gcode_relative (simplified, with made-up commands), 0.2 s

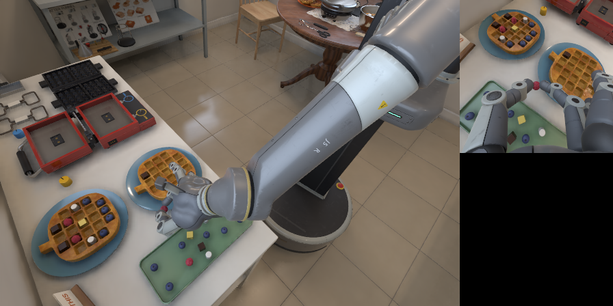R 714 -257 90, 22 -65 -73, -92 -38 7, 11, tips 0 -18 176, 30 109 169, 0 16 178, -30 114 166. Camera 823 -2 635, -51 -34 -79, -60 80 5

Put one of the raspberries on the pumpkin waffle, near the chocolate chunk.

G91 G1 X-22.3 Y-30.8 Z-1.0 A0.0 B-0.2 C-7.4 S0.0
